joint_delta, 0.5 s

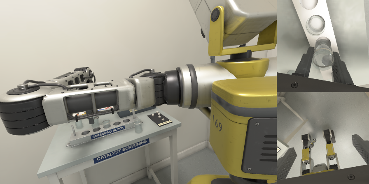R joints 137 33 -105 96 -50 98 -119, 383 -126 279, 0 0 -100, 0 -100 0, 110. L joints 85 130 -77 122 -82 96 -95, 158 518 92, 0 0 -100, -100 -3 0, 35. Torso joints 345. Base. Camera -318 195 346, 94 19 -27, 17 -98 -11

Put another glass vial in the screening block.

L512502444508469464500492 B500500500
